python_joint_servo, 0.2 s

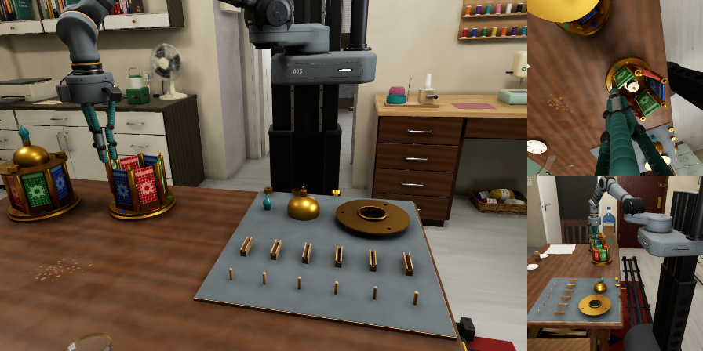R joints 40 23 58 78 -14 52 1, 385 -501 165, 0 0 -100, -97 -23 0, 14. Torso joints 861. Base. Camera 1176 -21 430, -92 -10 -37, -9 100 -4
arm.servo_j([0.693, 0.404, 1.009, 1.356, -0.244, 0.906, 0.009])
arm.gripper.move(0.014)
torso.move(0.861)
base.move(0.000, 0.000, 0.000)

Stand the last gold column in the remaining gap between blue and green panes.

arm.servo_j([0.686, 0.411, 1.083, 1.341, -0.224, 0.835, 0.030])
arm.gripper.move(0.000)
